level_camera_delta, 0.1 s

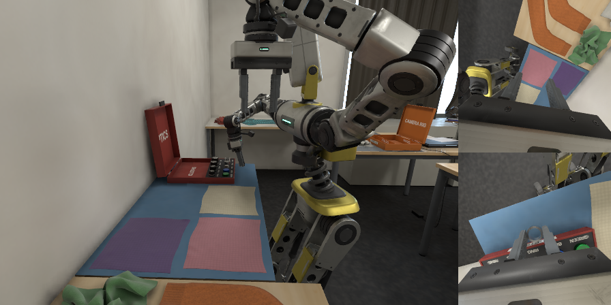R 62 398 1192, 25 97 -3, -12 0 -99, 31. L 61 54 522, 0 100 0, -99 0 -14, 50. Base. Camera 466, 0 28 96, 100 0 0

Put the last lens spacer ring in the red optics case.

R478489506500500500494 L500500500 B500500500
